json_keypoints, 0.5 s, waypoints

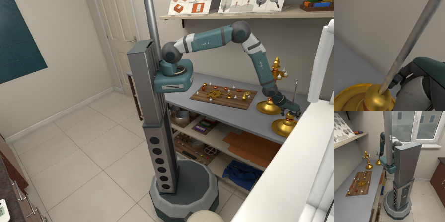R 696 12 110, 13 28 -95, 91 -40 0, 37, tips 15 11 124, 15 82 126, 6 43 73. Base. Camera 244 -1036 865, -21 82 -53, 98 15 -15
{"arm": {"points": [680.5, -21.5, 224.5, 670.1, 23.9, 110.3, 721.9, 1.0, 110.5], "thumb": [14.6, 11.1, 124.4], "index": [15.4, 82.2, 125.6], "middle": [6.1, 43.2, 72.9]}, "base": [0.0, 0.0, 0.000]}

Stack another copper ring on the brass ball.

{"arm": {"points": [631.2, -36.8, 233.1, 624.2, 7.6, 118.8, 671.2, -14.7, 119.1], "thumb": [15.7, 15.5, 124.4], "index": [15.4, 78.1, 125.6], "middle": [6.4, 43.3, 73.4]}, "base": [0.1, 0.0, 0.000]}
